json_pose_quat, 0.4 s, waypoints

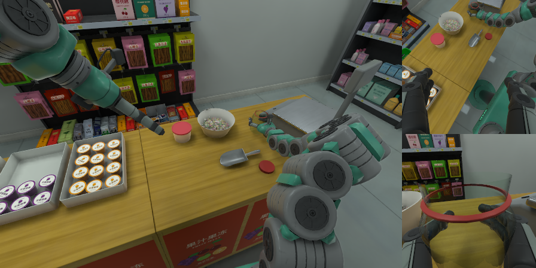R 785 -500 73, 99 1 -16, 1 -100 0, 44, tips 0 -36 144, 12 24 144, -12 26 145. L 401 55 445, 27 -45 -85, -81 -59 5, 126, tips 0 75 145, 12 -74 147, -12 -74 147. Camera 32 -17 699, 73 -15 -66, -21 -98 0
{"right": {"position": [0.785, -0.500, 0.073], "rotation": [0.002, -0.760, -0.003, -0.650], "gripper": 0.044, "thumb": [0.000, -0.036, 0.144], "index": [0.012, 0.024, 0.144], "middle": [-0.012, 0.026, 0.145]}, "left": {"position": [0.401, 0.055, 0.445], "rotation": [0.146, 0.861, -0.429, 0.232], "gripper": 0.126, "thumb": [0.000, 0.075, 0.145], "index": [0.012, -0.074, 0.147], "middle": [-0.012, -0.074, 0.147]}}

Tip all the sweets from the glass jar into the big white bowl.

{"right": {"position": [0.786, -0.504, 0.057], "rotation": [-0.001, -0.762, -0.003, -0.648], "gripper": 0.029, "thumb": [0.000, -0.020, 0.141], "index": [0.012, 0.015, 0.142], "middle": [-0.012, 0.014, 0.142]}}
